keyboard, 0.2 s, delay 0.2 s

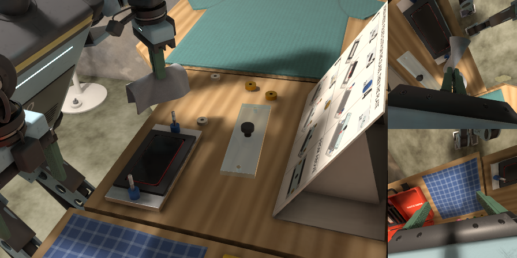R -276 443 447, 0 100 0, 43 0 90, 110. L -118 468 834, 0 100 0, -48 0 88, 4. Camera 635, -6 60 80, 100 9 0

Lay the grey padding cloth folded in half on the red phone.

L> a11 s15 q7 x1
